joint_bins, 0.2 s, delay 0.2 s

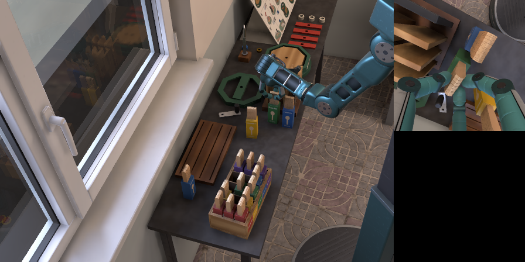R joints -22 21 80 -42 -85 -111, 527 91 152, 6 -7 -100, -65 75 -9, 14, tips 0 -21 153, 11 6 150, -11 6 150. Torso joints 811. Base. Camera -703 859 1527, 64 -23 -73, -42 -90 -9

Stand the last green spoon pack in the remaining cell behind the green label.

118 139 135 133 124 117 0 128 128 128 128 128 128 128 128 128 128 128 128 128
